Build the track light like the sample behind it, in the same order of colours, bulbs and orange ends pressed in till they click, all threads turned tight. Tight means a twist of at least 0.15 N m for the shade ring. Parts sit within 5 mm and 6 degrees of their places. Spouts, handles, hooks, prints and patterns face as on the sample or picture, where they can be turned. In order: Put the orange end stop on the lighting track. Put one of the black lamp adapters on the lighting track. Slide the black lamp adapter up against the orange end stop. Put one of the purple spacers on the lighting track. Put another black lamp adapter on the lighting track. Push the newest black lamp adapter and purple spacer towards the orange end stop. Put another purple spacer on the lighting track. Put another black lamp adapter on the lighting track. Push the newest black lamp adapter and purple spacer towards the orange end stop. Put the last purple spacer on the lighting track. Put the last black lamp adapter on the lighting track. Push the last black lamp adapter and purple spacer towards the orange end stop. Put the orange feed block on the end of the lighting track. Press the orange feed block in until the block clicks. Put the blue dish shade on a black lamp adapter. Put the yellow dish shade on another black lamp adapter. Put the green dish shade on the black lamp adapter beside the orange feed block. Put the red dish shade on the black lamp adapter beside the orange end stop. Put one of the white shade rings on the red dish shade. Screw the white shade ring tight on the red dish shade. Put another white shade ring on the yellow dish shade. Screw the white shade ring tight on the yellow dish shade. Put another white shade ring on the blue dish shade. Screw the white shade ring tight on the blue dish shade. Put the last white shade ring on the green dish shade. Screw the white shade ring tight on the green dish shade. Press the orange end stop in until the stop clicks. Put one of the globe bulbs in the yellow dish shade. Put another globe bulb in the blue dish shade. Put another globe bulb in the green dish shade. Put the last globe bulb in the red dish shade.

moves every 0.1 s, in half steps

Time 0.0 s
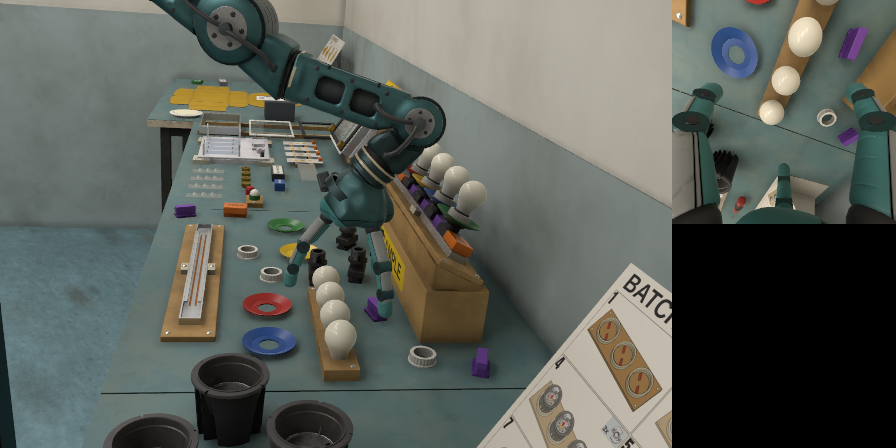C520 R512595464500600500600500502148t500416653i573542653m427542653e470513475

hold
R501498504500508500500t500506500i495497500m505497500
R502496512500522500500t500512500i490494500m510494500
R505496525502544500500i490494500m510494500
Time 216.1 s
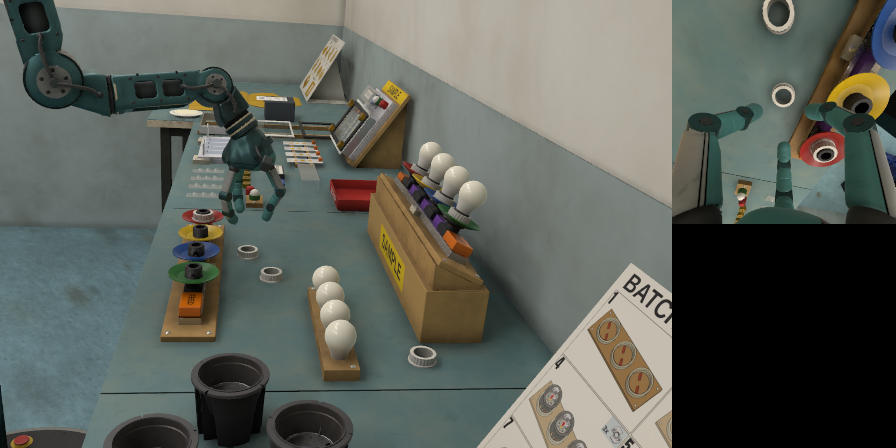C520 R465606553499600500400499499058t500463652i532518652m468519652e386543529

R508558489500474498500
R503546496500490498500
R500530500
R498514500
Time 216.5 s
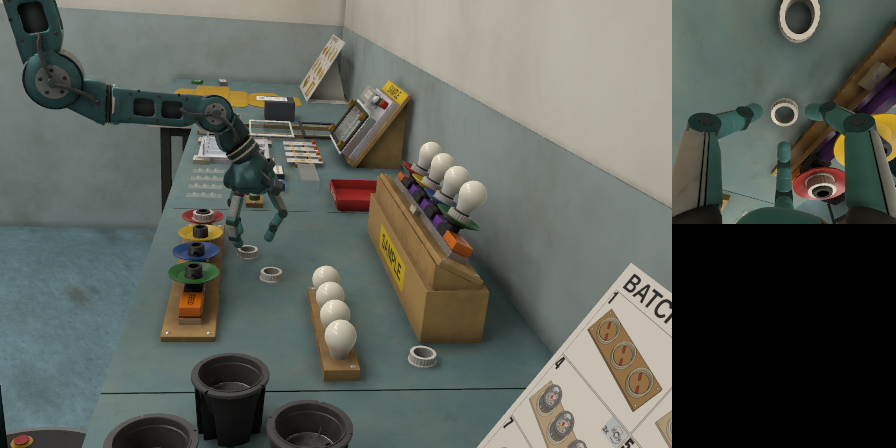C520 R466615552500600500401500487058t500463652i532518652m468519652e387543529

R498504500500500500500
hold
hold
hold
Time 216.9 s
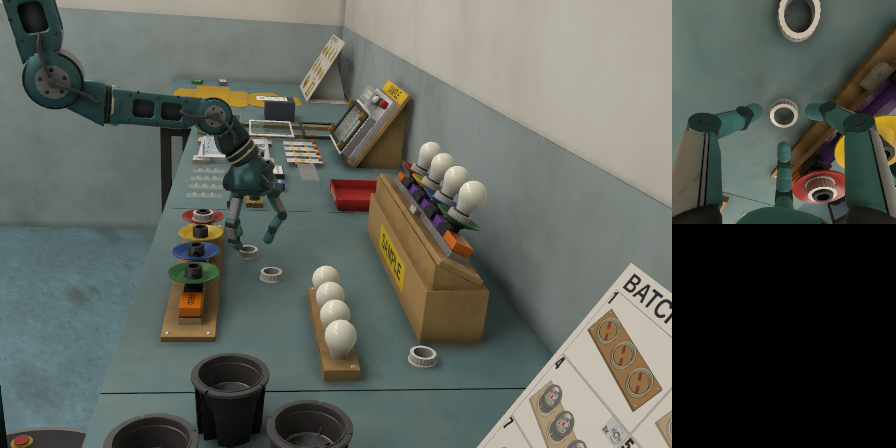C520 R466616552500600500401500487058t500463652i532518652m468519652e387543529

R500512500
R500526500
R498530500
R498524500
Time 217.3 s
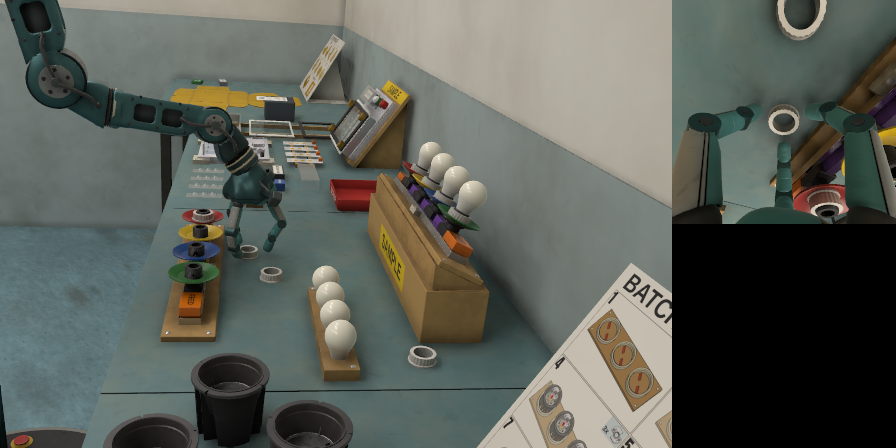C520 R465621552500600500401500487058t500463652i532518652m468519652e388542529

R500514500
R500506500
hold
hold
Rt500502500i498499500m502499500
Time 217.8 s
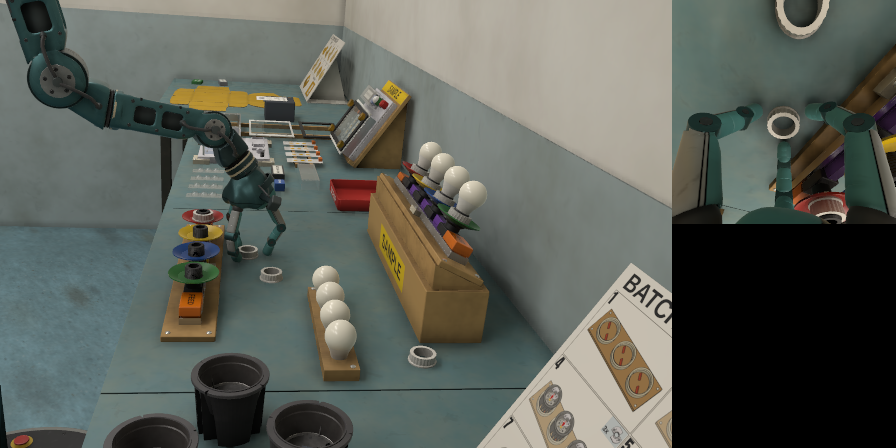C520 R465622552500600500401500487058t500463652i532518652m468519652e389542529

Rt500508500i493496500m507496500
Rt500511500i490494500m510494500
Rt500511500i490494500m510494500
Rt500511500i490494500m510494500
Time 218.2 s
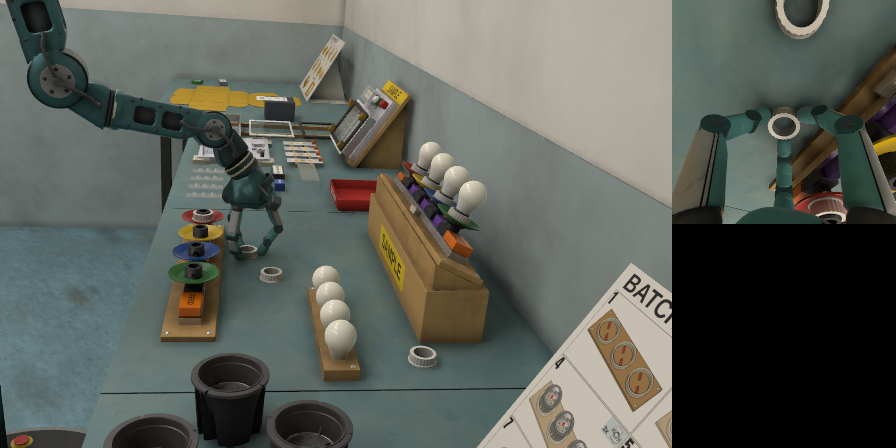C520 R465622552500600500401500487037t500474652i523513653m477513653e389542529

Rt500501500i498499500m502499500
Rt500503498i495497497m505497497
Rt500505497i492495496m508496496
R500498500
R502488500t500505498i493496497m507496497
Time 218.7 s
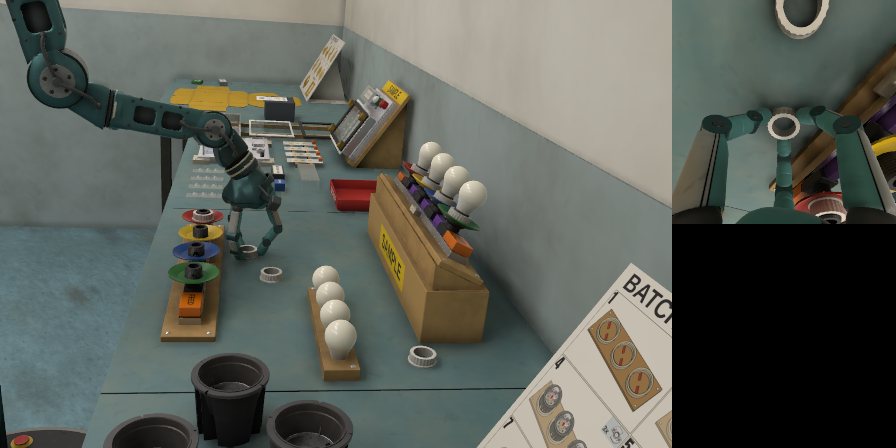C520 R465622552500600500401500487035t500474652i522513652m478513652e389542529

R500474500
R500454500
R496434497500502500500
R485422492500512500500
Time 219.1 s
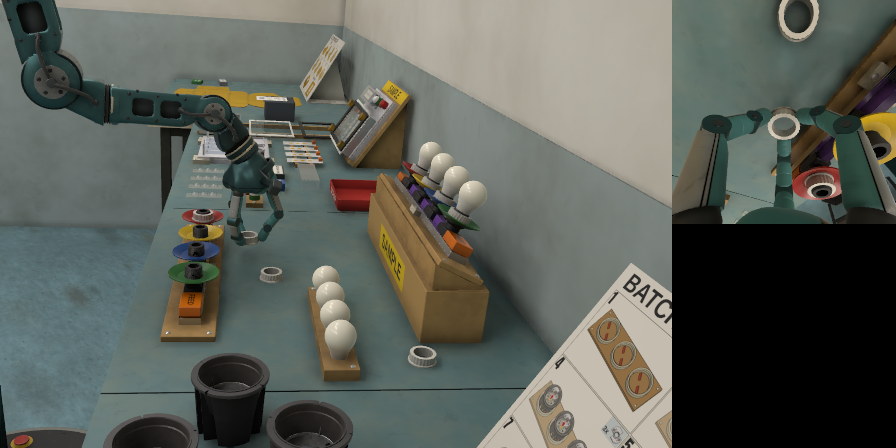C520 R465612551500600500401500488035t500474652i522513652m478513652e386543528

R470422482500520500500
R444442466500526502500
R426464453500528502500
R426488453500524502500
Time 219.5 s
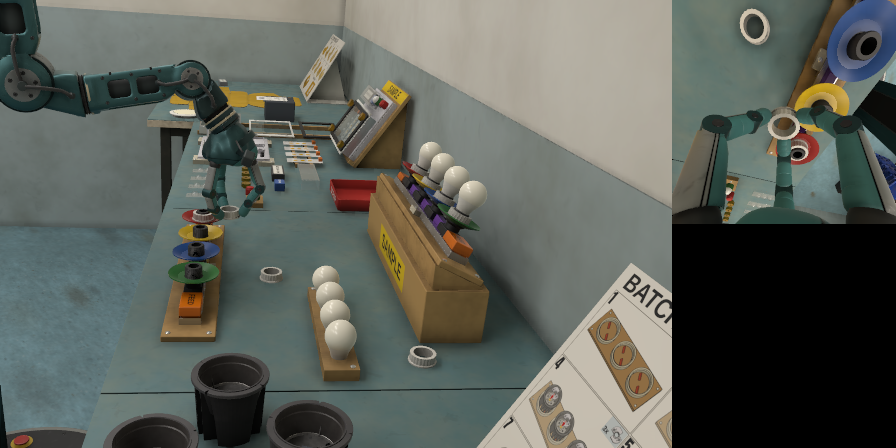C520 R455600545500600500400500505035t500474652i522513652m478513652e374544524

R439504461498516500500
R463514477498508500500
R485514490
R498510498
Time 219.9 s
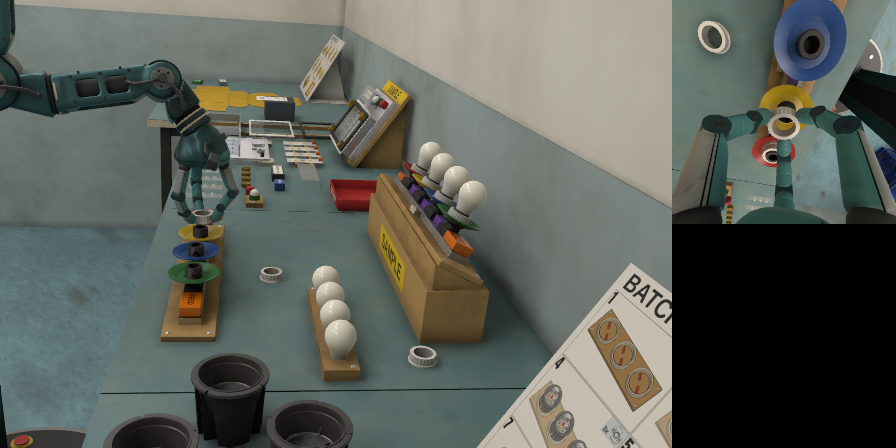C520 R446601540501600500401501513035t500474652i522513652m478513652e365544521

R500504500500500502500
hold
hold
hold
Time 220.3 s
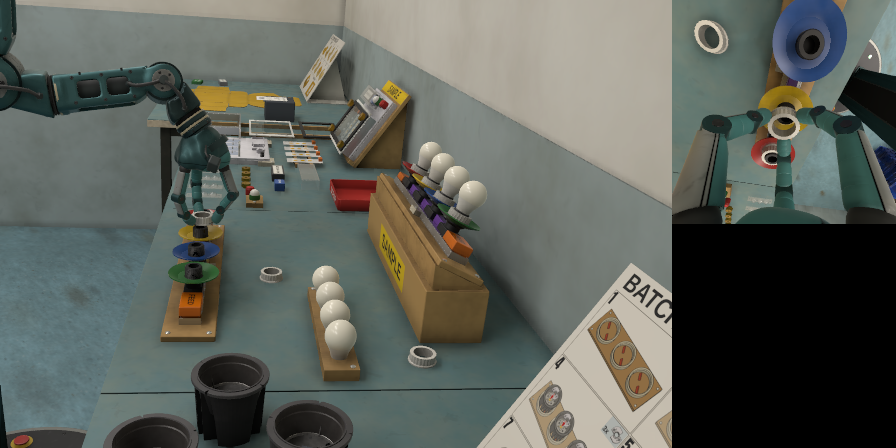C520 R446602540500600500401500513035t500474652i522513652m478513652e366544521

R498506498
R497514495
R497518495
R498520498
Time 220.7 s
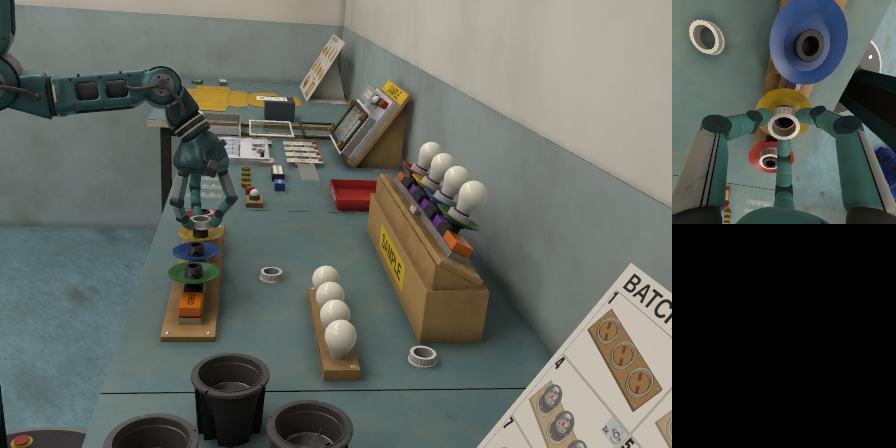C520 R445604539500600500401500512035t500474652i522513652m478513652e365544521

R500518500500500498500
R500516500500506498500
R500510500500540500500
R500504500500574500500
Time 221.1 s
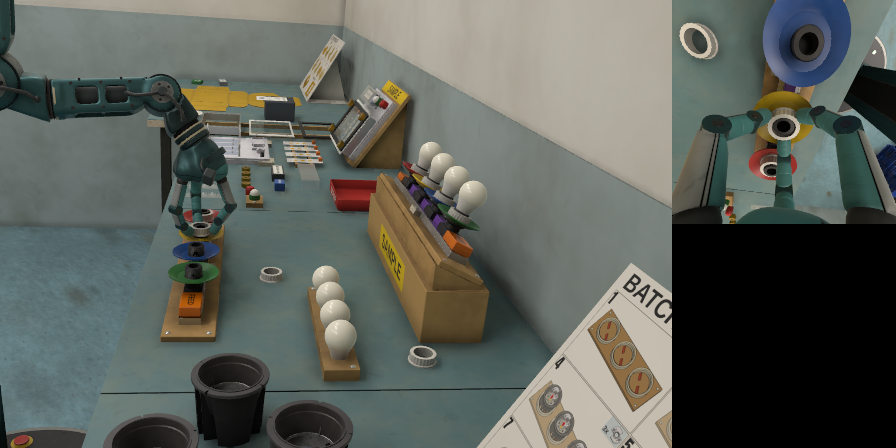C520 R445607539500600500403500524034t500474652i522513652m478513652e366544521

R500504500500592500500
R500504500500596500500
R502502500500598502500
R502502500500590502500
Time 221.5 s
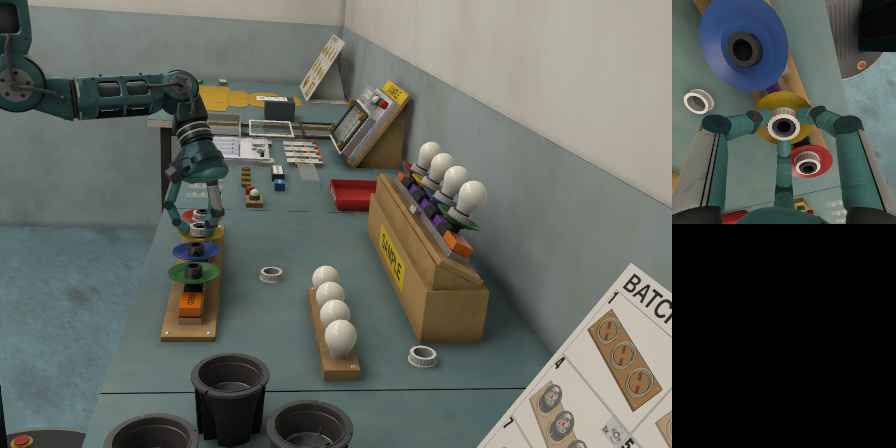C520 R445607539501600501439500579034t500474652i522513652m478513652e375544525

R502502498498558500500
R500502500
hold
hold
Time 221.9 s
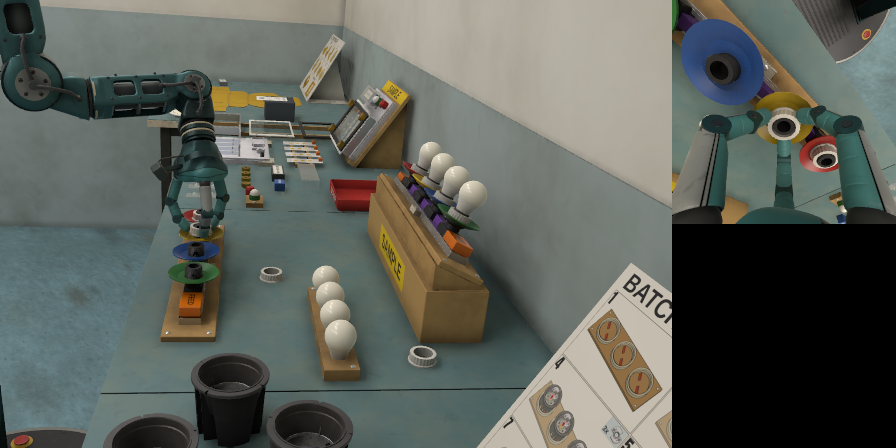C520 R445607539501600500461501592034t500475652i522513652m478513652e379544527

R500500498t500503499i495497498m505497498
R500498500t500501500i498499500m502499500
R500498500t500499500i501500500m499500500
R500498500500500498500t500499500i501501500
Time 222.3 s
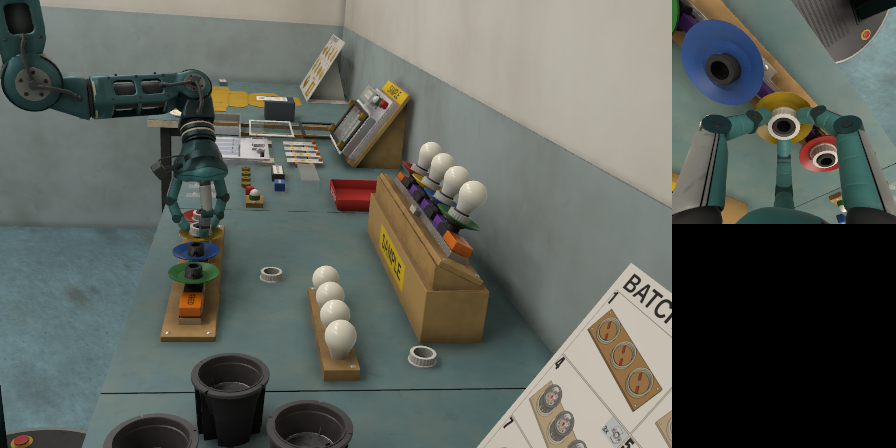C520 R445607539501600499461501592036t500474652i523513652m477513652e379544527

R500498498501500496500t500498500i502501500m498501500
R500496500501500496500t500497500i502501500m498501500
R500496500501500496500t500494500i506503500m495503500
R502496500499500494500t500489500i510506500m490506500
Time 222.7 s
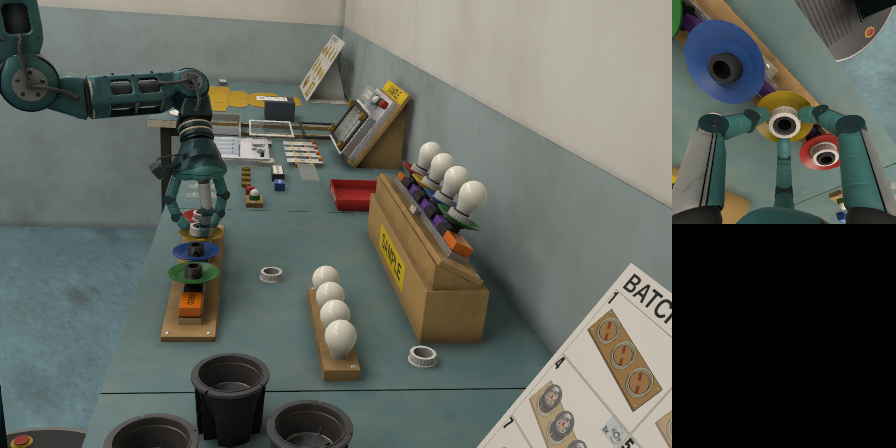C520 R445606539503600500461501592042t500470652i525515652m474515652e377544526

R504496501499500492500t500490500
R506498501499500492500
R510498499499502492500
R512500498
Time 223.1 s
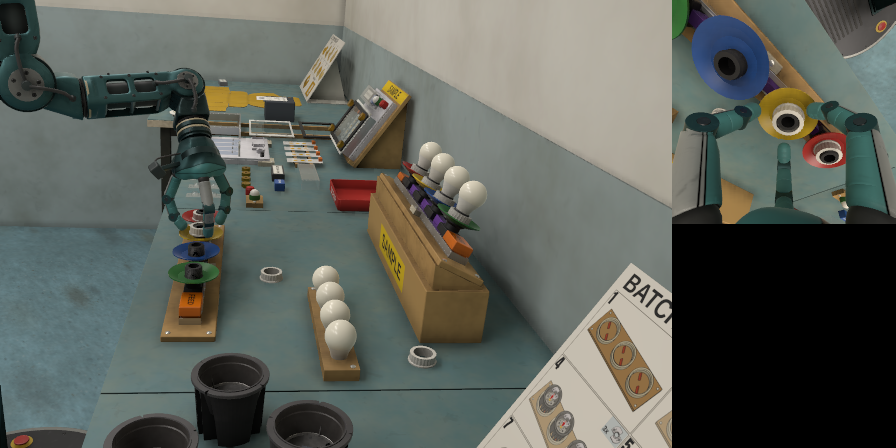C520 R447606539509600499462505592062t500460652i534520652m466520652e376544526

R514500498500500498500
R518500501
R522500517
R526500532
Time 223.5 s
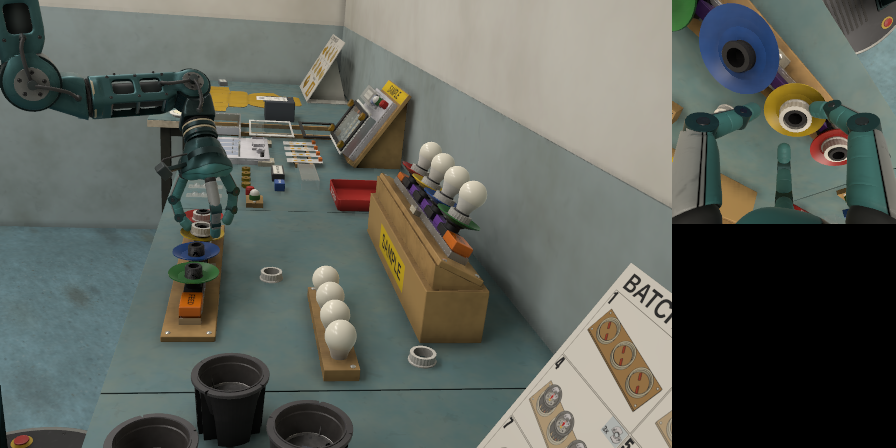C520 R450606540510600499462505592065t500460652i537521653m465520652e379544527

R536498529
R547498513
R548500491i494497499
R539500467i491495499
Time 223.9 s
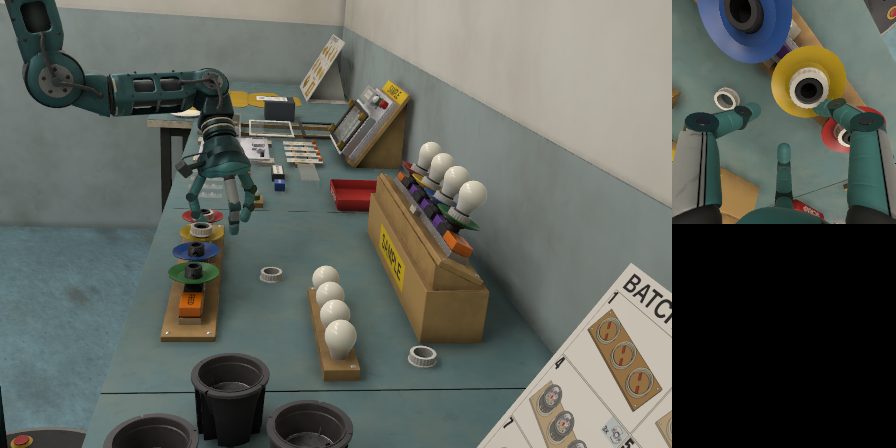C520 R458606544510599499462505592067t500460652i540523653m465520652e387543531

R519500450i491495499
R496500439498498500500
R475502448
R461502462i502501500
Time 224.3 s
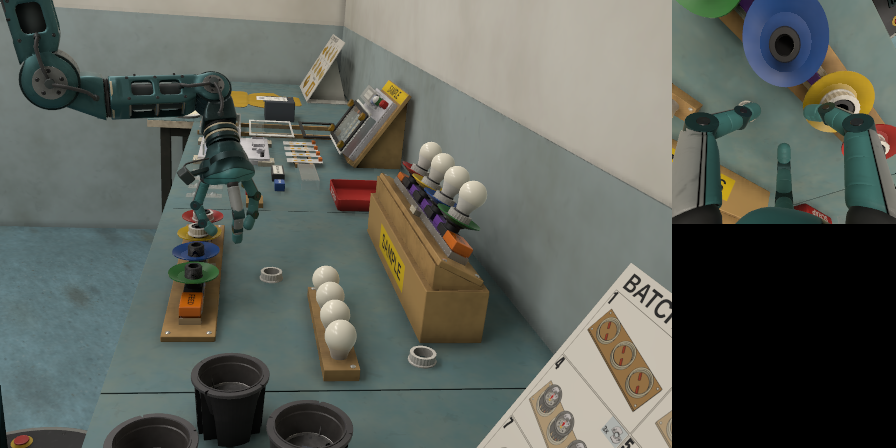C520 R459605533510599499462505592060t500460652i530517652m465520652e384543528

R455502488i503502501
R458502512i504502501
R469504534
R481502548i503502500
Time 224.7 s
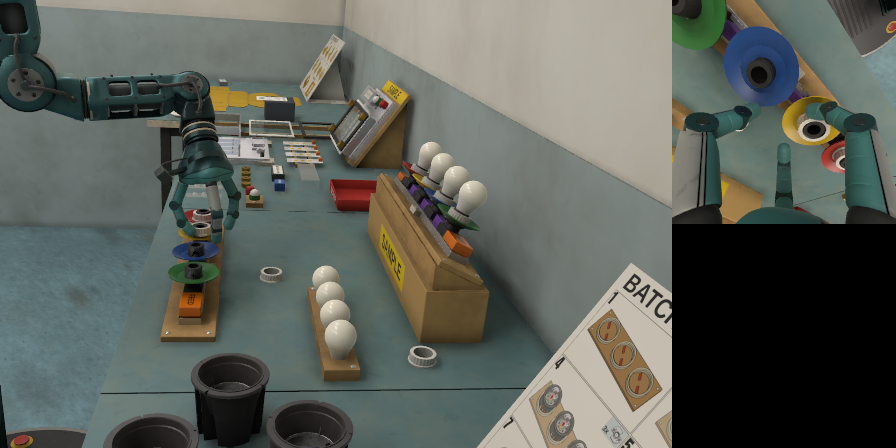C520 R450606534510599498461506592062t500460652i534519652m465520652e377544526

R502502555i502501500
R523500550
R540500534
R548500515i496498499
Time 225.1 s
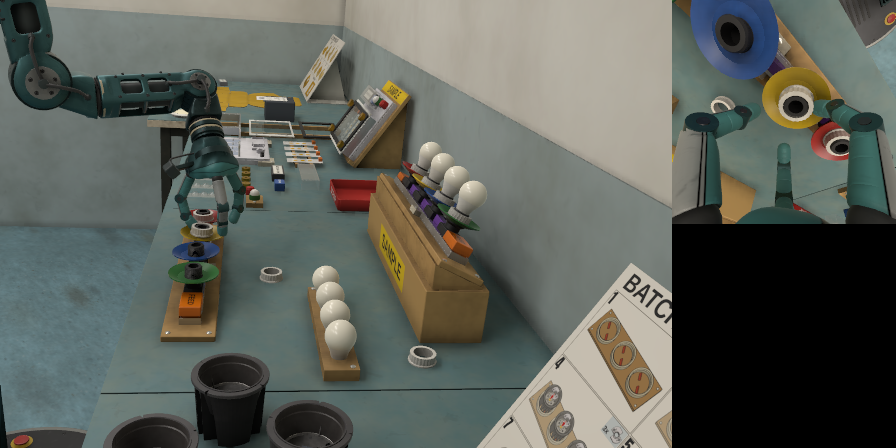C520 R453606543510599498461506592067t500460652i540523653m465520652e383543529

R548498491i494497499
R541498467i492495499
R521498448i491495499
R499502437i495497500
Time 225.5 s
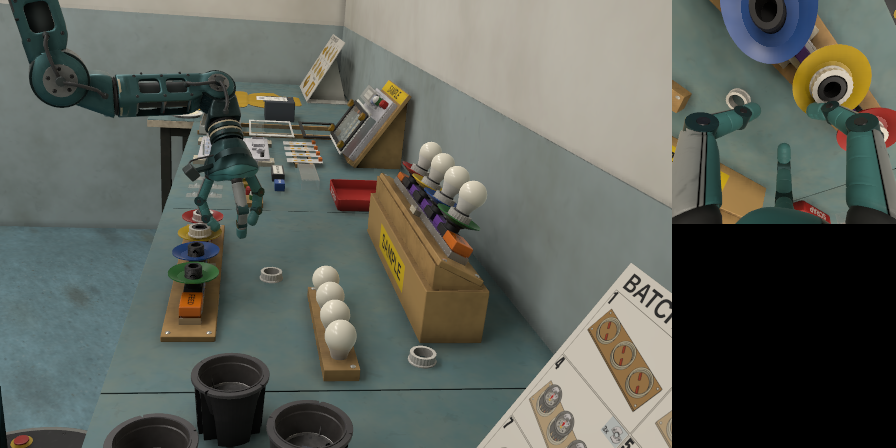C520 R461606539511599499462505592061t500460652i532518651m465520652e388543530

R477502446
R461502462i502501501
R455502488i503502501
R458502512i504502500
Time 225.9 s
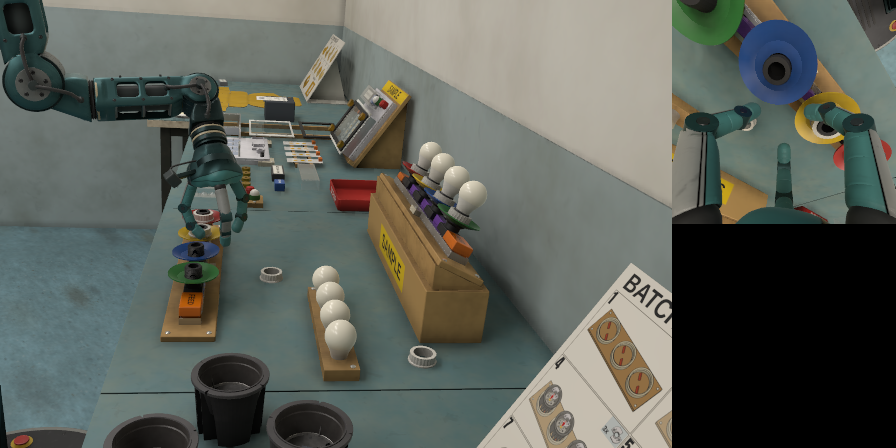C520 R454606531511599499462505592061t500460652i531518652m465520652e380544526

R469502534i504502500
R483502548
R504500555
R521500549
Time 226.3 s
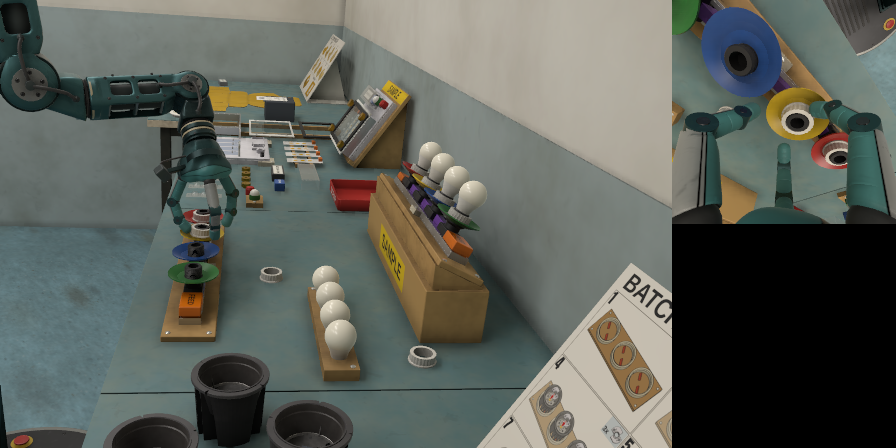C520 R450606539511599498461506592065t500460652i537521652m465520652e379544527

R540498532i498499500
R549498513
R548498489i495497500
R541498467i492496499
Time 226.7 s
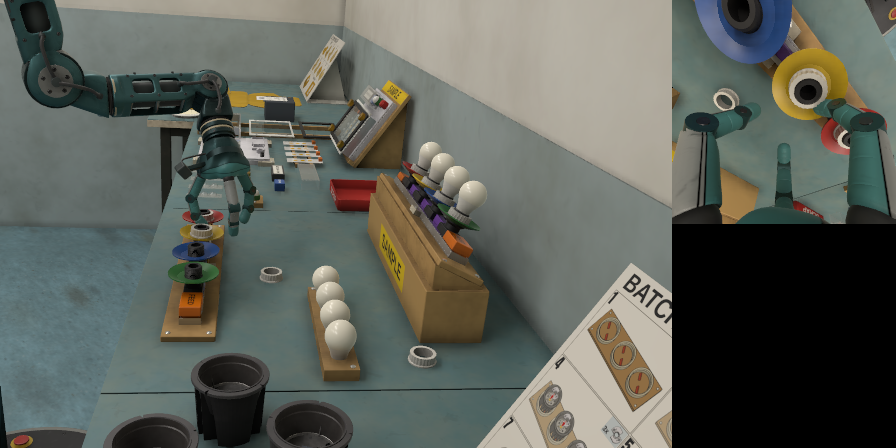C520 R458606543511599499462505592068t500460652i541523653m465520652e386543531

R521498448i491495499
R498500439
R477502448
R463502463i502501501
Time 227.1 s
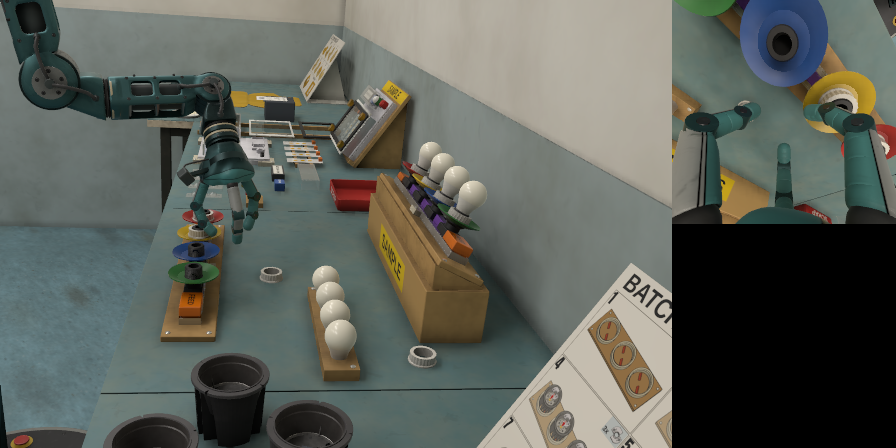C520 R459606533510599499462505592060t500460652i530518652m465520652e384543528

R455502488i503502501
R458502510i503502501
R469502534i503502500
R481502546i503502500
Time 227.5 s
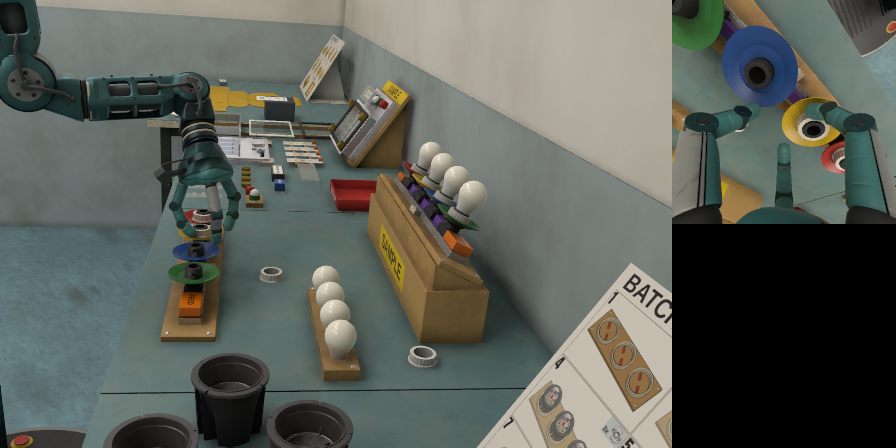C520 R450606534510599498462506592062t500460652i534519652m465520652e377544526

R493500535i502501500
R500500516
hold
hold
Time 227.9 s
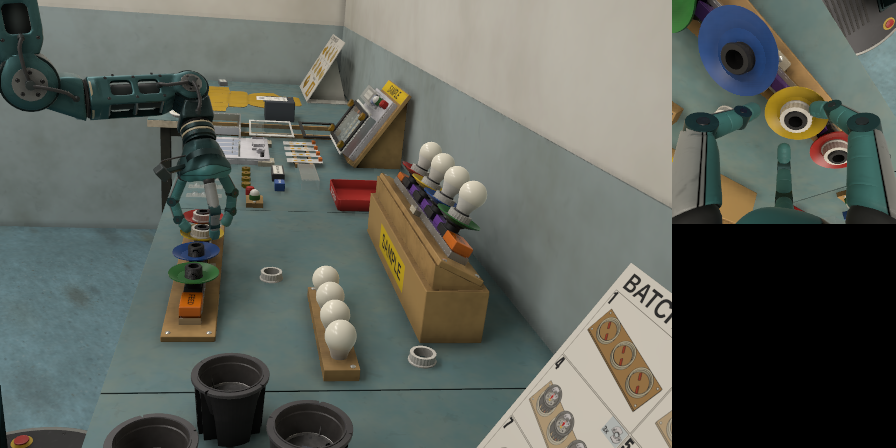C520 R449606539511599498461506592065t500460652i537521653m465520652e378544526

Ri498499500
hold
hold
Ri497498499
